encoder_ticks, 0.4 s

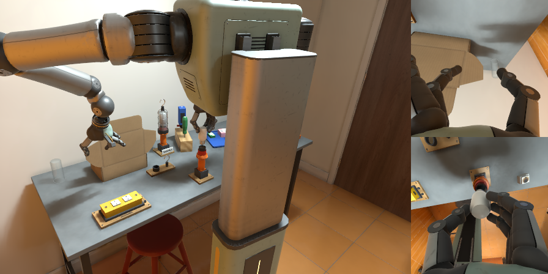R joints 93 26 -117 120 -66 -10 -92, 391 -107 1018, 0 0 -100, 6 -100 0, 33, tips 0 -25 145, 23 20 145, 0 26 147, -23 20 146. L joints 76 68 -112 121 -47 -44 55, 458 337 977, 41 11 -91, -25 97 1, 63, tips 0 41 145, 23 -102 129, 0 -40 146, -23 -102 129. Torso joints 928. Camera -589 459 1518, 77 -46 -43, -49 -87 5
3109,2345,715,3415,1298,1931,998,33,0,-25,145,23,20,145,0,26,147,-23,20,146,2911,2817,779,3429,1511,1548,2679,63,0,41,145,23,-102,129,0,-40,146,-23,-102,129,928

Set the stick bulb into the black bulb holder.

3111,2357,709,3421,1301,1928,959,18,0,-15,143,23,18,145,0,17,145,-23,18,145,2911,2817,779,3429,1510,1547,2680,64,0,41,145,23,-102,130,0,-40,147,-23,-102,130,928
